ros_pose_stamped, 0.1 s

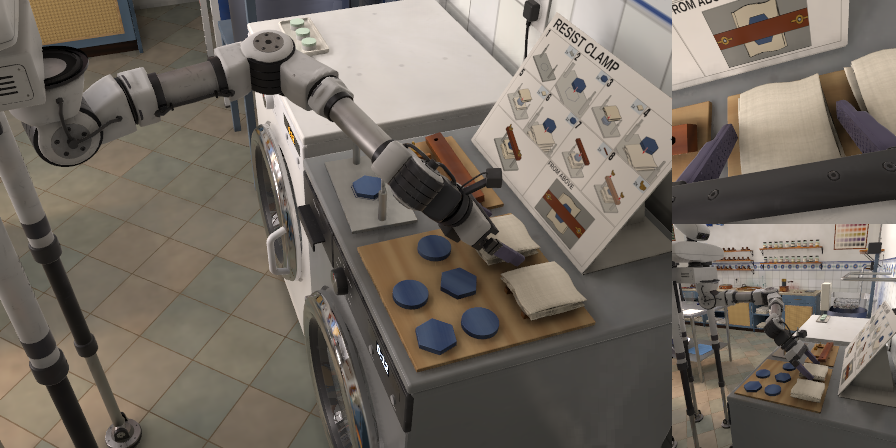R 900 -286 34, 73 -2 -68, -3 -100 -1, 110. Base. Camera 352 -1051 848, 24 72 -65, 94 -33 -2
pose: {position: {x: 0.9001, y: -0.2859, z: 0.0338}, orientation: {x: 0.917, y: -0.017, z: 0.398, w: 0.003}}
gripper: {position: 0.1100}
base: {forward: 0.0000, left: 0.0000, turn_left: 0.000}

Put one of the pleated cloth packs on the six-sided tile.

pose: {position: {x: 0.8994, y: -0.2852, z: 0.0348}, orientation: {x: 0.917, y: -0.017, z: 0.399, w: 0.003}}
gripper: {position: 0.0820}
base: {forward: -0.0002, left: -0.0002, turn_left: 0.000}
